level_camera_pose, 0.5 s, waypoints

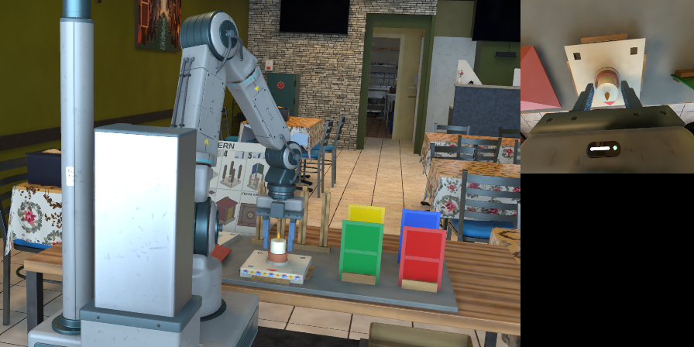R 65 425 1413, 0 100 1, 98 0 -22, 50. Base. Camera 504, 1 17 98, 100 -5 0
R516606603500600501598500478050 B500500500

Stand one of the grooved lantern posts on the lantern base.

R523592613500600501598500478050
